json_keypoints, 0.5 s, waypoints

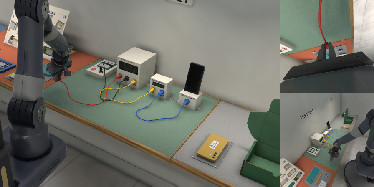R 456 148 85, 26 34 -90, -94 31 -15, 11. Base. Camera -783 -755 910, 80 31 -51, 39 -92 7
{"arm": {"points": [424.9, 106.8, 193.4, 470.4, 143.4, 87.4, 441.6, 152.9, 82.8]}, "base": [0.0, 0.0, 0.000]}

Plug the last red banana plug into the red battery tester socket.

{"arm": {"points": [489.5, 131.9, 220.2, 536.1, 127.7, 109.2, 517.2, 125.2, 103.2]}, "base": [0.2, 0.0, 0.000]}
